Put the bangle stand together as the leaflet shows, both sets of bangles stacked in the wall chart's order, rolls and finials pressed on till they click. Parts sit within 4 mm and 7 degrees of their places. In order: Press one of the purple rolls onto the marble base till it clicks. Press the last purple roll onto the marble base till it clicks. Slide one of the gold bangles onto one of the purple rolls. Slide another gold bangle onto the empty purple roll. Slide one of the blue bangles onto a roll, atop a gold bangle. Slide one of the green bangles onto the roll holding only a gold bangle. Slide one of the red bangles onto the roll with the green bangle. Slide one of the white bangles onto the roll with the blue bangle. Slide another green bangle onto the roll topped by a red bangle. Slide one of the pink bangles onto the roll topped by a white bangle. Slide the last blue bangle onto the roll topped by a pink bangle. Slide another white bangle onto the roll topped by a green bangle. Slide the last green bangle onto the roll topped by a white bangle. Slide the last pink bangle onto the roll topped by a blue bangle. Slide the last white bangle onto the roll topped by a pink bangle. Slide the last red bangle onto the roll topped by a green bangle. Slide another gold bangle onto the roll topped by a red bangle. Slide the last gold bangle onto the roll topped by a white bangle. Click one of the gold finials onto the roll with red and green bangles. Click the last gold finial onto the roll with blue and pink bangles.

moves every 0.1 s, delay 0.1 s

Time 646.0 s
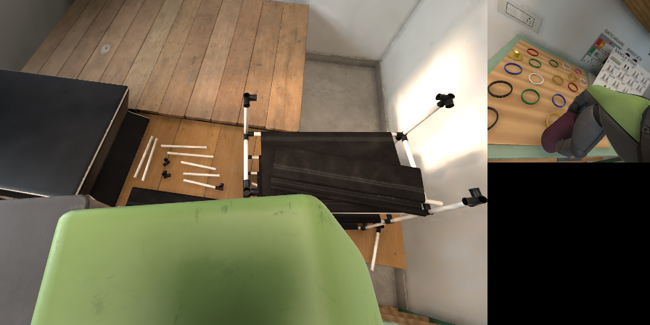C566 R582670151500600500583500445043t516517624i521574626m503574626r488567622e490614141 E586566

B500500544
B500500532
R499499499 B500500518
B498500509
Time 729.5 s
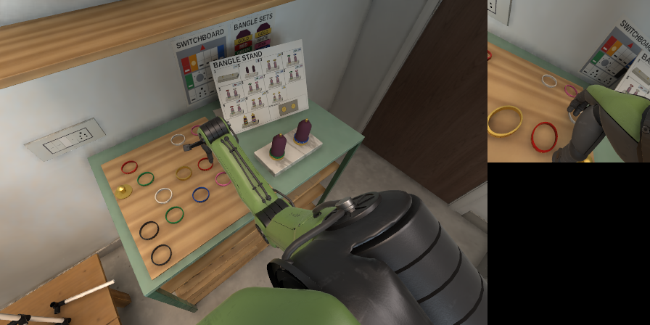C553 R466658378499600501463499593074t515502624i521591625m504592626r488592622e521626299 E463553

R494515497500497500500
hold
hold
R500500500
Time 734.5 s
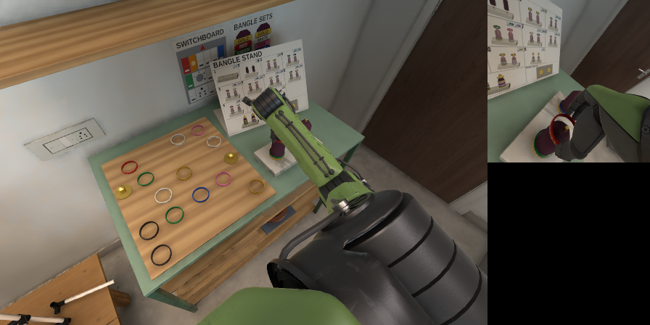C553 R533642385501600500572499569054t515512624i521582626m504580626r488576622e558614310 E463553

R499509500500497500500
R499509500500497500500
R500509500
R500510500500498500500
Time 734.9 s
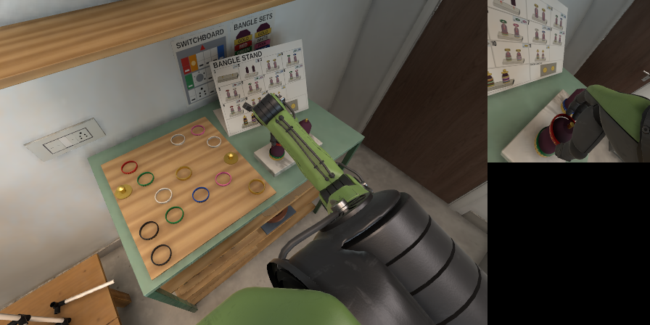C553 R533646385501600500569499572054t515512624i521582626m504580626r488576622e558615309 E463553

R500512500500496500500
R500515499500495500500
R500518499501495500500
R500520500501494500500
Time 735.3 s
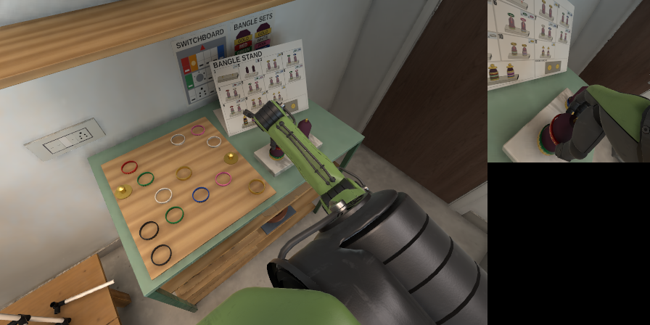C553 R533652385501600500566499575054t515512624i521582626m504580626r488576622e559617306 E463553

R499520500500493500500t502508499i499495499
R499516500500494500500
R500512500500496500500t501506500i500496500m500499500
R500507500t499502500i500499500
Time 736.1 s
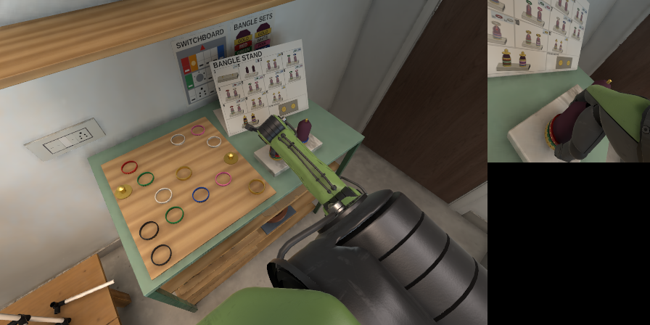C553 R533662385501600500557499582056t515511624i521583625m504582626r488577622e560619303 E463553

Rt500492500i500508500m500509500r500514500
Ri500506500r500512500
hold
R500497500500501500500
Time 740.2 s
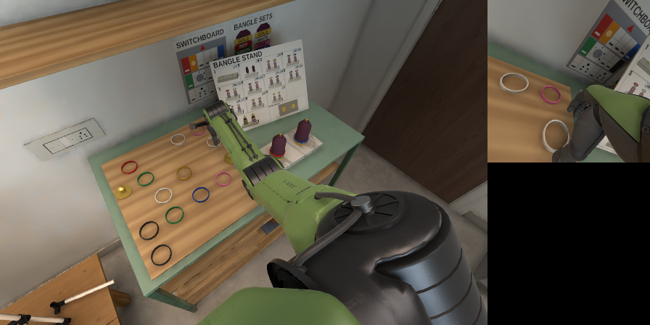C553 R470664406500600501475499597074t515503624i521591626m504591626r488592622e513610318 E463553

R499517500500499500500t500506500i500493500m500493500r500494500
R499515500t500510500i500489500m500488500r500489500
R499510500t500504500i500490500m500489500
Rt500499500i500495500m500495500r500495500
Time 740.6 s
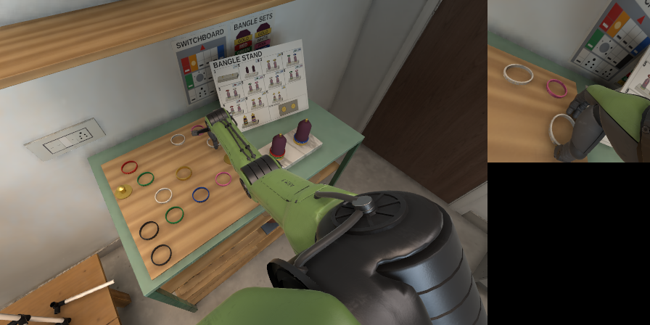C553 R469672405500600500474500596058t515511624i521583626m504584626r488584622e511609318 E463553

R501504498t500502500i500499500m500501500r500497500
R501504499t501508500i500498500
Rm500501500
Rt501509500i500496500m500498500r500498500
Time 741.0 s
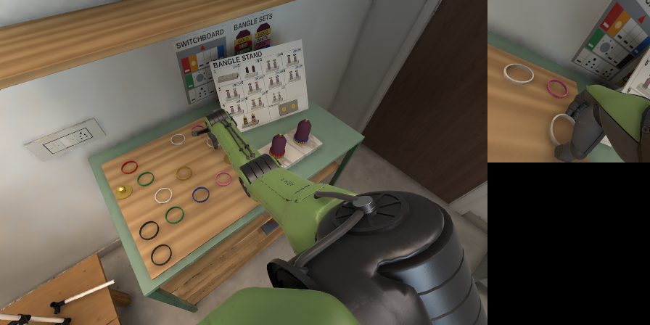C553 R469672406500600501474499596055t515510624i521581626m504580625r488578622e511609319 E463553

hold
R501499500
R501493500r499499500
R502482500500502500500
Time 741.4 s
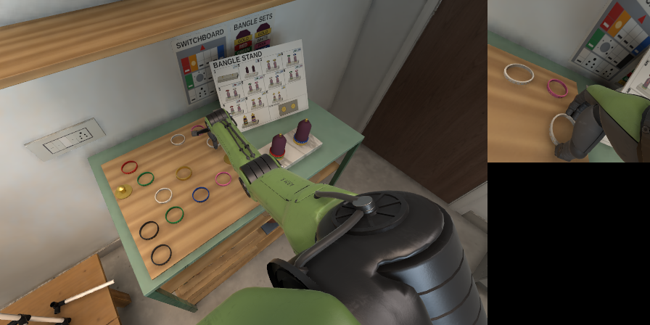C553 R469671405500600500474500596054t515512625i521581626m504580626r488576622e511609319 E463553

R506471500500504501500
R518467501499509501500
R531467503497514501500i499495499
R538472504496517501500
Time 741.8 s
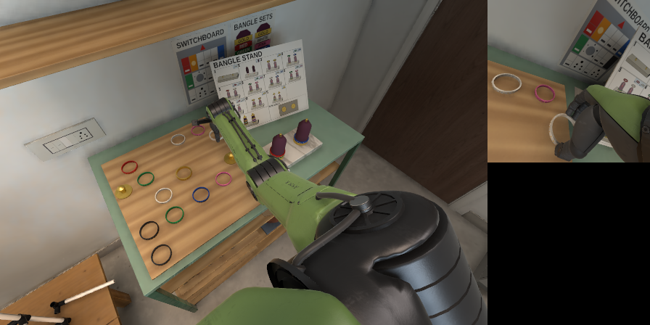C553 R475659406499600500483500599054t515512625i521581626m504580626r487575622e515611318 E463553

R541478504497518501500
R541481503497519501500
R540482502497518500500
R540484502498518500500
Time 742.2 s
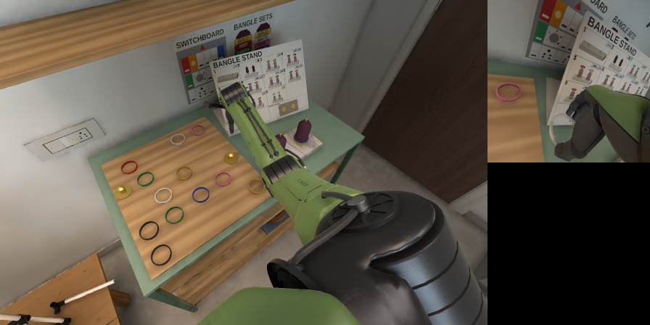C553 R492650407497600496511505599054t515512625i521581625m504580626r487575622e524611320 E463553

R541485502499518500500
R541485501499518500500
R540485500499518499500
R539486499499518499500
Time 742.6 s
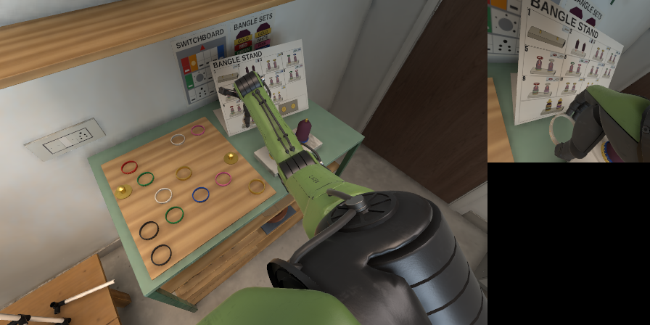C553 R509643408495600495537506593054t515512625i521581625m504580626r487575622e534609322 E463553

R539486499499519499500
R540487498499519499500
R540486498500518498500
R539487497500518498500
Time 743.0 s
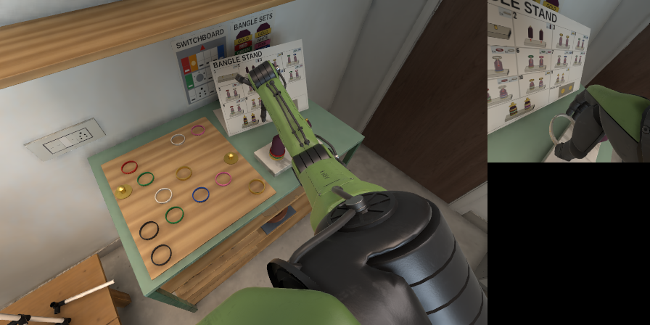C553 R526638408495600496562506578054t515512625i521581625m504580626r487575622e542606324 E463553

R538487497500518498500
R538489496501518498500
R538490495501518498500
R538493495501518498500
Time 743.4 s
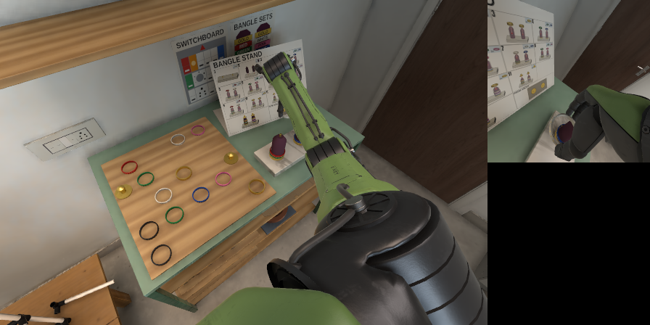C553 R542632407497600498581503559054t515512625i521581625m504580626r487575622e549602325 E463553

R537498495501518497500
R532511495501514497500
R524523496501509498500
R513525497
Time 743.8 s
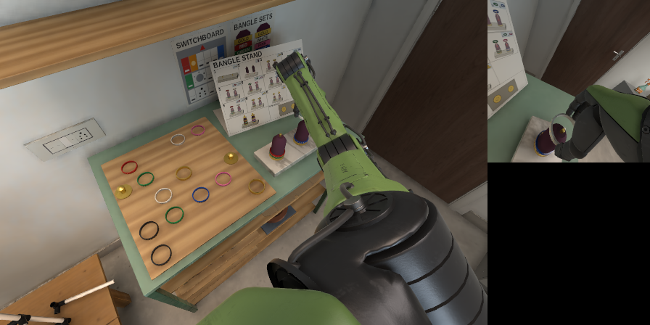C553 R557635405500600500592500539054t515512625i521581625m504580626r487575622e556599326 E463553

R504519498500499499500
R500511499
hold
hold
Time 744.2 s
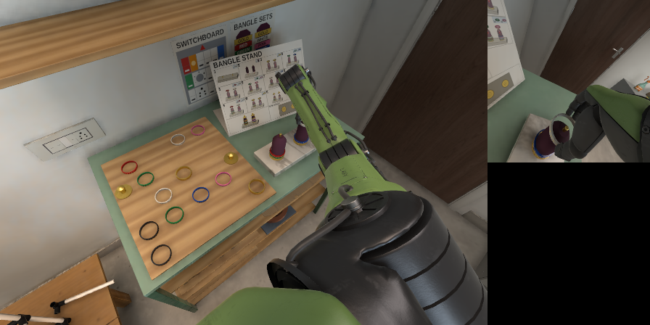C553 R559642405501600500592499538054t515512625i521581625m504580626r487575622e557602323 E463553

hold
Rt499508499i500495500
hold
R499499499
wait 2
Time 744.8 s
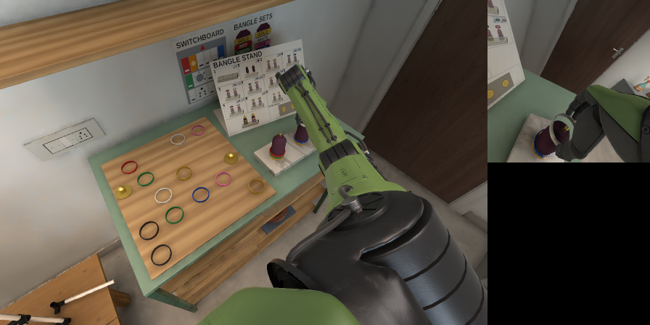C553 R559641404501600500592499539054t514512624i521582626m504581626r487575622e557602323 E463553

hold
R500505500t501507500m500497499
R500509500500499500500
R500510500500498500500
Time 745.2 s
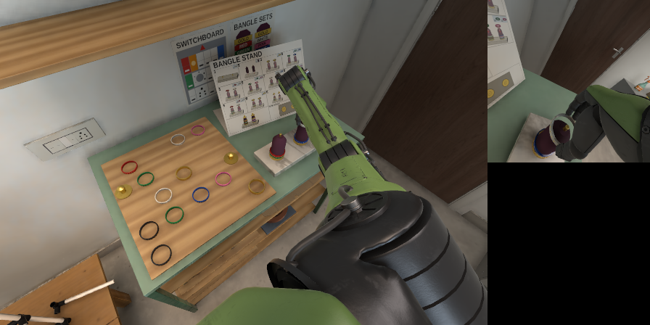C553 R559643404501600500592499539054t514512624i521581626m503580626r487575622e557602323 E463553

R500509500
R500509500500498500500
R500509500501498500500
R500510500501498500500
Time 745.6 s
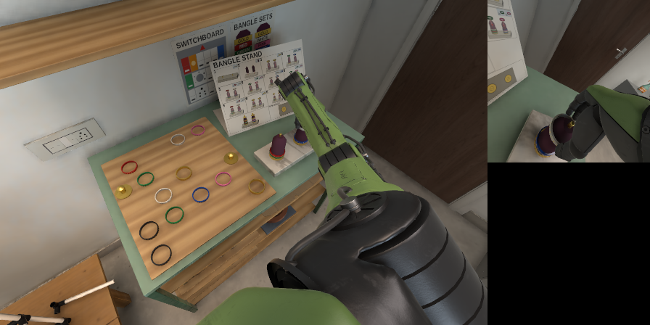C553 R559647404501600500591499542054t514512625i521581626m503580625r487575622e557603322 E463553

R499512500500497500500
R499516500500496500500
R500518500500495500500
R500520500500495500500
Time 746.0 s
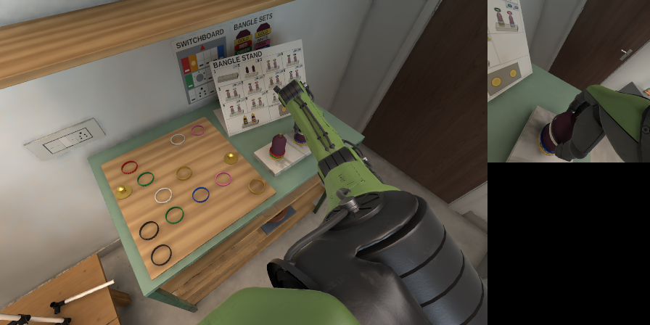C553 R559653404501600500589499546054t514512625i521581626m503580625r487575622e557605321 E463553

R500520500500494500500
R500517500500494500500
R500513500500496500500t501506500i500496500m500499500
R500507500t500502500i500499500
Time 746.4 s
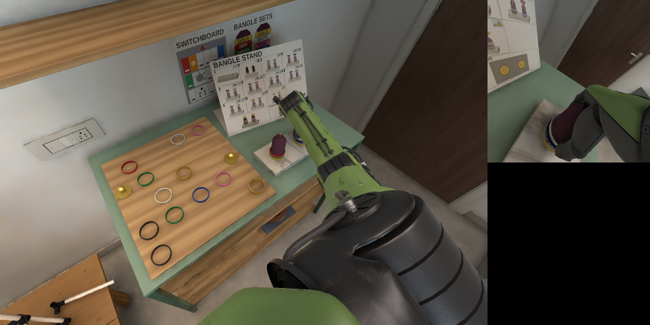C553 R559661404501600500585499553054t515512625i521581626m503580625r487575622e556607319 E463553

R500502500500499500500t500499500i500501500m500501500r500501500
Rt500498500i500502500m500502500r500503500
Rt500497500i500503500m500504500r500504500
Rt500496500i500504500m500505500r500505500
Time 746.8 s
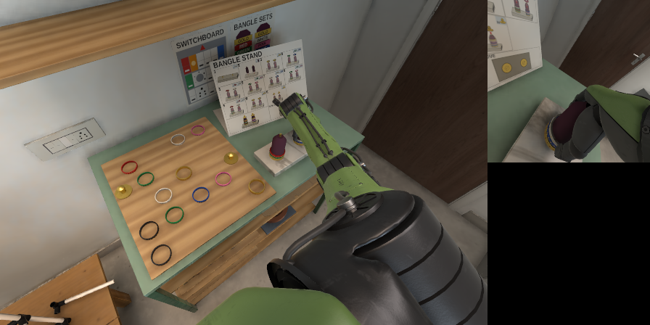C553 R559662405501600500584499554057t515510625i521583626m503582625r487577622e556608318 E463553

Rt500492500i500508500m500509500r500514500
R500500499
Rm501504500
R500497500500501500500
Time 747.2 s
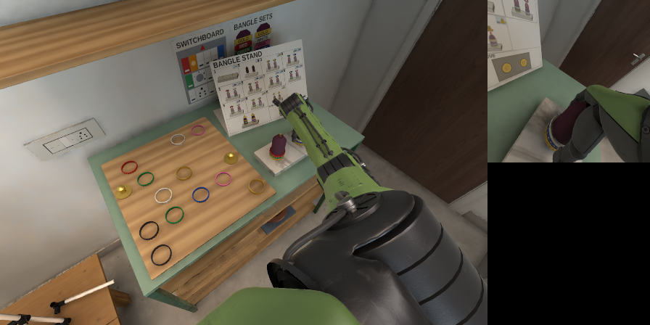C553 R559662404501600500584499554073t514503625i521591626m503591625r487591622e556608318 E463553

R500488500500504500500
R500476500501507500500
R500463500501510500500
R499453500500511500500
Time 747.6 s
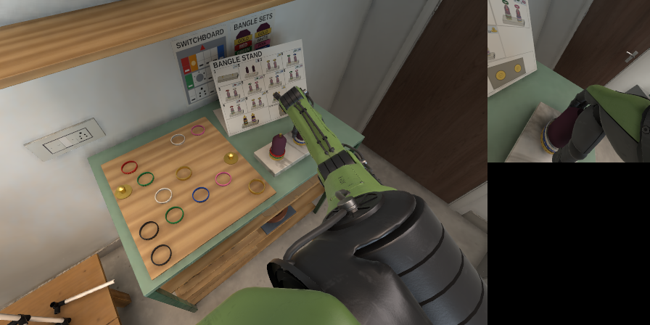C553 R559655404501600501588499548074t515502625i521591626m504591625r487592622e557606319 E463553

R499447500499510500500
R494447499
R480454497498497501500
R467465496498490502500
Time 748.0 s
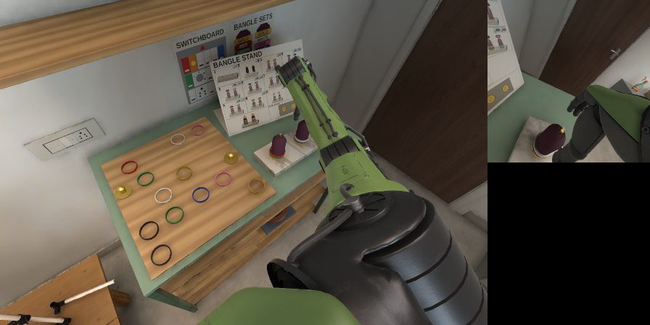C553 R557633404501600500592499538075t515502625i521591626m504591625r487592622e557600324 E463553

R459479495497485502500
R457491495497482502500
R456498495497481502500
R456501494498481502500
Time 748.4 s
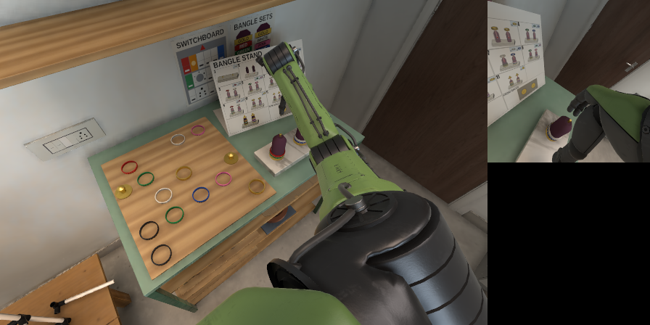C553 R540625402498600496581504559075t515502625i521591626m504591625r487592622e552601326 E463553

R455503494498481503500
R454505493498481503500
R455506493499481503500
R456507492499481502500
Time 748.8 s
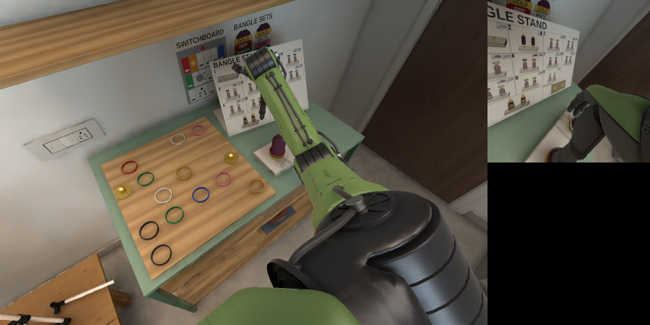C553 R520627399496600492561508579075t515502625i521591626m504591626r487592622e543605324 E463553

R456507491499481502500
R455506490499481503500
R454507489499481503500
R455508489500481502500
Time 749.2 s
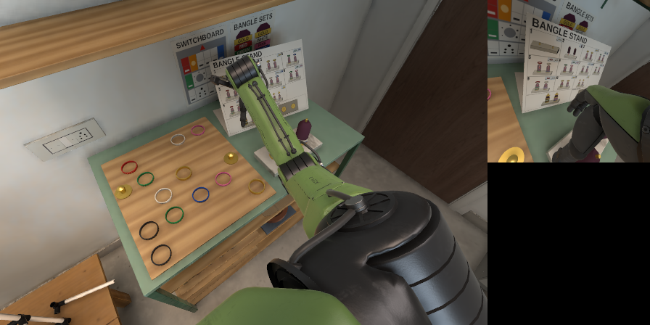C553 R502630394496599490536511593075t515502625i521591626m504591626r487592622e534610321 E463553

R455508489500481502500
R455508488500482502500
R455508487500482502500
R455508486501481502500
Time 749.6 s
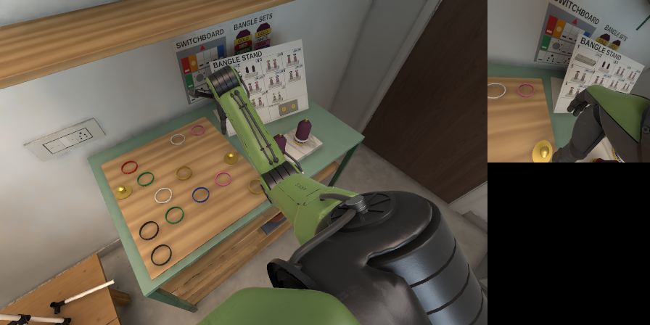C553 R483633389496599488508512599075t515502625i521591626m504591625r487592622e523614317 E463553

R454508485501481502500
R454509484501481502500
R454509484501481502500
R454509483502482502500
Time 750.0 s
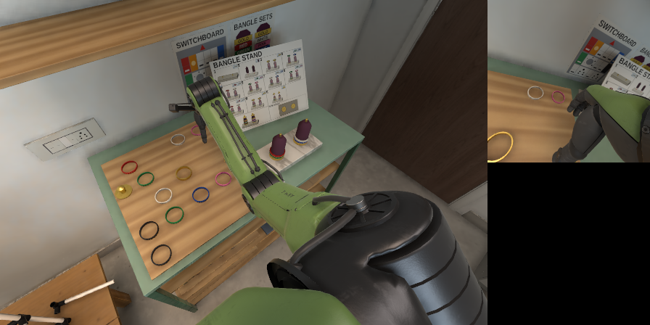C553 R464637383497599488479511597075t515502625i521591626m504591625r487592622e513616312 E463553

R454509482502482502500
R454509481502481501500
R453510481503481501500
R453512480503481501500
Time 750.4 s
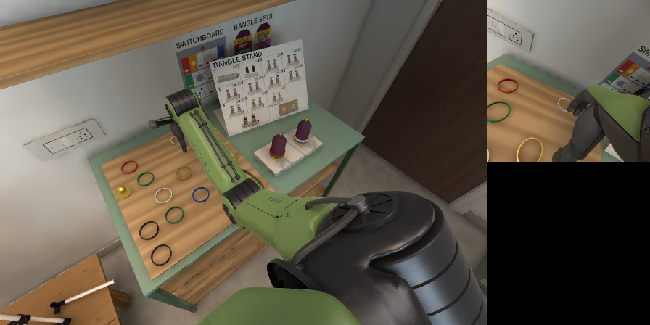C553 R444641376498600490452508588075t515502625i521591626m504591625r487592622e501616306 E463553

R454514479503481501500
R454516478504482501500
R454519477504482501500
R457524478504484501500
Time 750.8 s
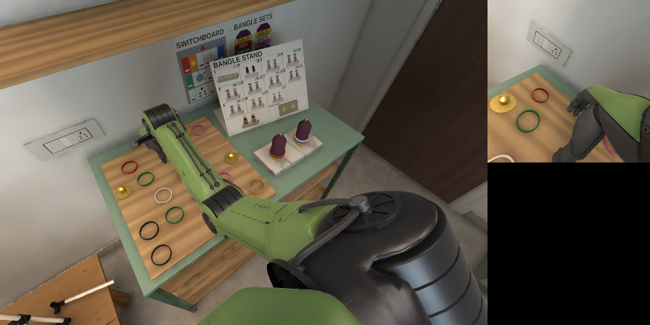C553 R424647367499600495430503571075t515502625i521591626m504591625r487592622e491614300 E463553

R465530481504487501500
R475532486503491500500
R486527492502495500500
R494519496
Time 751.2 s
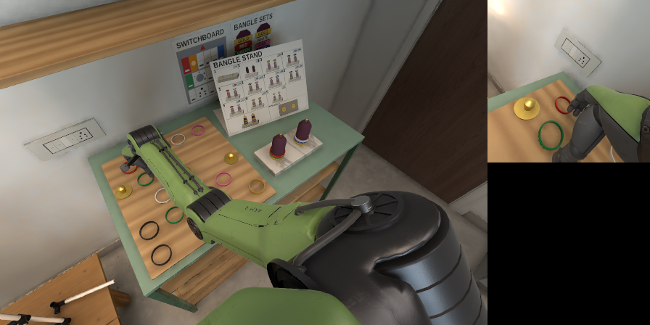C553 R411660360500600500418500558075t515502625i521591626m504591625r487592622e484612297 E463553

R499510498
hold
hold
hold
hold
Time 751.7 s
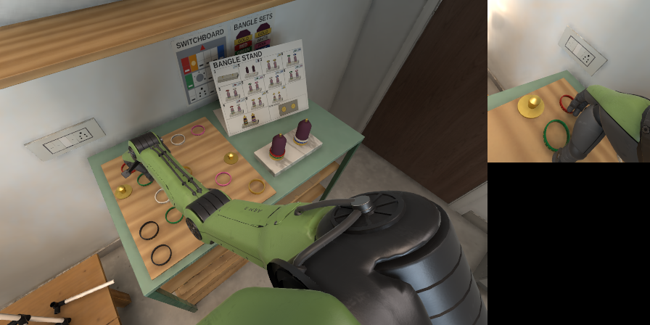C553 R410663359499600500418499557075t515502625i521591626m504591626r487592622e484611296 E463553

hold
R500500501
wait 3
R500506500t500503500i500497500m500497500r501497500
R499512500500501500500
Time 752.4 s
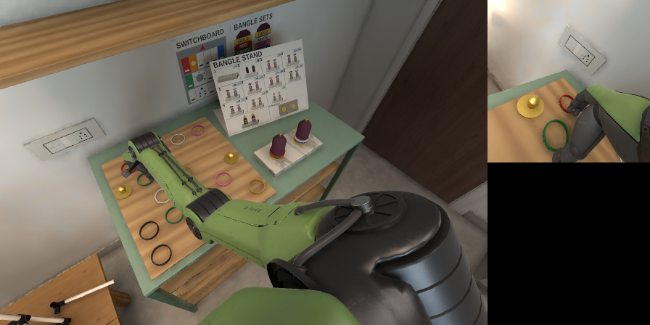C553 R410664360499600500418499557075t515502625i521591626m504591625r487592622e484611297 E463553

R499516500t500501500i500501500m500500499
R499517500t500503500i500499500m500499500r500495500
R500515500500501500500t500502500i500498500m500496500r500497500
R500511500t500510500i500489500m500488501r500490500
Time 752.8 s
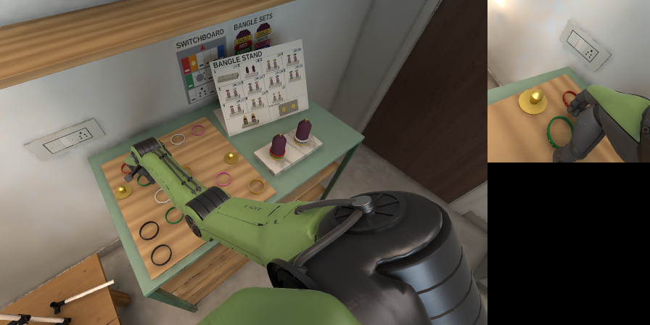C553 R410670360500600500418499558070t515504625i521590626m504589625r488588622e483610298 E463553

Rt500510500i500489500m500490500r500495500
R501504499t500511500i500496500m500495500r500495500
Rt500499500r500496500
Rt501503500i500498500m500499500r500495500
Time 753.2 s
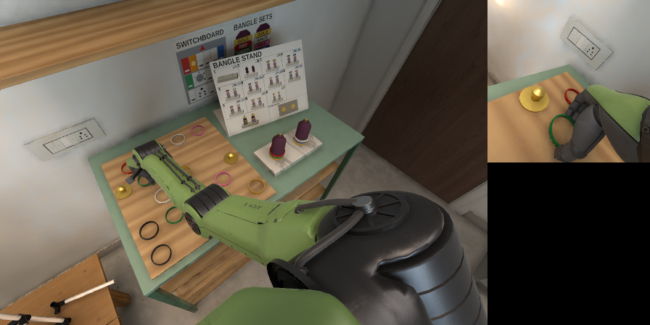C553 R410672360499600500419499558056t515509625i521580626m504579626r488580622e483610299 E463553

R500503499t500506499i500496499m500498499
R500499499t500506500
R501492499t500508500i500496500m500497500r500497500
R501481501t500508500i500495500m500496500
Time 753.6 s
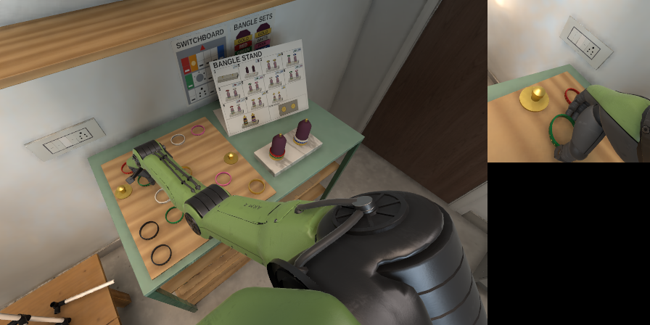C553 R410672360500600500419500558055t515509624i521580625m504578625r488576622e483610298 E463553

R505472502500501500500
R517467507498505500500
R530467512497510501500
R540471516496515501500
